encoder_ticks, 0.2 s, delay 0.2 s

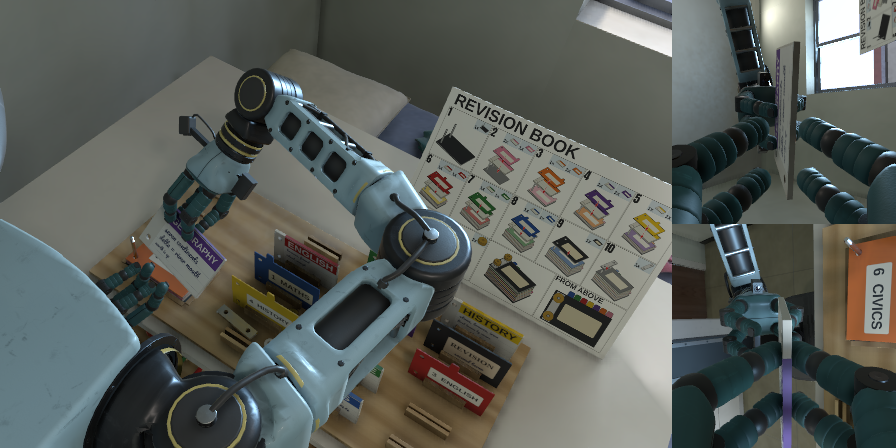R joints 89 22 -89 91 126 -86 78, 358 26 204, -53 30 -79, 81 -8 -58, 0, tips 19 -6 130, 19 8 131, -19 8 130, -19 -6 130. L joints 33 36 -118 105 -113 -96 106, 289 46 133, 69 -40 61, 65 -3 -76, 17, tips 19 17 131, 19 -17 131, -19 -16 130, -19 17 131. Torso joints 671. Base. Camera -67 -373 897, 60 24 -77, 47 -88 9
3063,2301,1036,3079,3487,1073,2931,0,19,-6,130,19,8,131,-19,8,130,-19,-6,130,2425,2463,710,3239,762,953,3249,17,19,17,131,19,-17,131,-19,-16,130,-19,17,131,671,0,0,2048

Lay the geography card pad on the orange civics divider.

2998,2227,1065,2923,3573,1043,2882,0,19,17,116,19,-27,105,-19,-25,106,-19,26,107,2423,2467,716,3234,744,955,3254,17,19,17,131,19,-17,131,-19,-16,130,-19,17,131,671,0,0,2048
